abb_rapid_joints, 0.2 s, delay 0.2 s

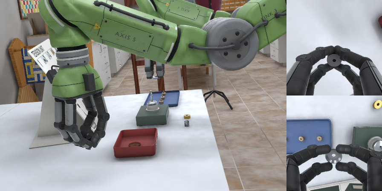R joints 6 -14 71 57 119 149 23, 496 -242 1016, 1 -1 -100, 0 100 -1, 7, tips 19 -13 130, 18 11 130, -18 9 130, -18 -11 130. L joints 13 24 28 63 116 153 155, 583 317 1017, 0 0 -100, -61 -79 0, 0, tips 19 6 146, 18 -7 146, -18 -6 146, -18 6 146. Torso joints 819. Base. Camera 356 984 1262, 15 -96 -24, -99 -13 -10
T_ROB_R: MoveAbsJ [5.9,-14.0,70.6,56.9,118.6,148.9,22.9], vmax, fine, tool0;
T_ROB_R: g_MoveTo 7.4;
T_ROB_R: Set_thumb [18.8,-12.5,130.1];
T_ROB_R: Set_index [18.4,10.8,130.4];
T_ROB_R: Set_middle [-18.4,9.5,129.7];
T_ROB_R: Set_ring [-18.4,-11.2,130.0];
T_ROB_L: MoveAbsJ [13.4,23.9,27.7,63.3,115.6,153.1,154.5], vmax, fine, tool0;
T_ROB_L: g_MoveTo 0.0;
T_ROB_L: Set_thumb [19.2,5.5,146.0];
T_ROB_L: Set_index [18.4,-6.6,146.0];
T_ROB_L: Set_middle [-18.4,-6.5,145.8];
T_ROB_L: Set_ring [-18.4,6.2,145.7];
Set_torso [818.7];
Set_base [0.0,0.0,0.0];

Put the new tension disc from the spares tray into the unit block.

T_ROB_R: MoveAbsJ [-6.1,-12.1,70.3,55.7,117.4,150.5,33.6], vmax, fine, tool0;
T_ROB_R: g_MoveTo 0.0;
T_ROB_R: Set_thumb [18.7,-11.3,129.3];
T_ROB_R: Set_index [18.4,5.9,127.4];
T_ROB_R: Set_middle [-18.4,5.6,127.7];
T_ROB_R: Set_ring [-18.4,-7.1,128.0];
T_ROB_L: MoveAbsJ [13.4,23.9,27.2,63.5,116.1,152.5,155.0], vmax, fine, tool0;
T_ROB_L: g_MoveTo 0.3;
T_ROB_L: Set_thumb [18.9,-2.2,142.2];
T_ROB_L: Set_index [18.4,5.5,140.7];
T_ROB_L: Set_middle [-18.4,5.5,140.8];
T_ROB_L: Set_ring [-18.4,-5.6,139.9];
Set_torso [820.9];
Set_base [-0.2,-0.2,0.0];
